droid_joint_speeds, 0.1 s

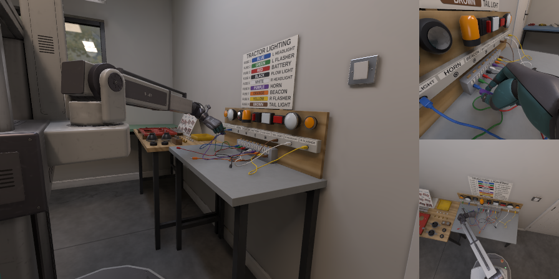R joints -33 83 217 -53 -80 144, 768 267 899, 63 0 -78, 2 -100 2, 0, tips 17 39 122, 16 60 122, 7 32 70, -8 29 64, -17 32 56. Torso joints 633. Base. Camera -27 -760 1074, 56 81 -17, 83 -56 2

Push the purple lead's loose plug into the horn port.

[0.13, 0.07, 0.178, 0.09, -0.22, 0.12, 1.00, 0.000, 0.000, 0.000, 0.000, 0.000, 0.000, 0.000, 0.000, 0.000, 0.000, 0.000, 0.000, 0.000, 0.000, 0.000, 0.000, 0.000, 0.000, 0.00]
